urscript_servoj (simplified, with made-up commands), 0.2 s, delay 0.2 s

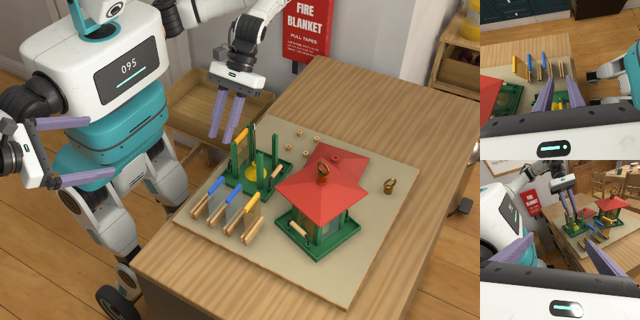R joints -7 54 56 137 -44 91 -3, 256 -216 1145, 23 88 -41, 86 -38 -33, 128. L joints 104 45 -86 114 -65 66 -16, 398 29 1063, 3 -55 -83, -100 -7 2, 30. Torso joints 347. Base. Camera 1001 -635 1878, -45 54 -71, 80 60 -5
right: servoj([-0.1202, 0.9344, 0.9740, 2.3886, -0.7748, 1.5798, -0.0522])
right: rq_move(0)
left: servoj([1.8099, 0.7825, -1.4961, 1.9966, -1.1425, 1.1554, -0.2777])
left: rq_move(196)
set_torso([0.347])
set_base([0.000, 0.000, 0.0000])

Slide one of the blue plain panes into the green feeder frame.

right: servoj([-0.1188, 0.9370, 0.9745, 2.3888, -0.7724, 1.5783, -0.0503])
left: servoj([1.7658, 0.5497, -1.5441, 1.7756, -1.1948, 1.0979, -0.2925])
set_torso([0.346])
set_base([0.000, 0.000, 0.0001])
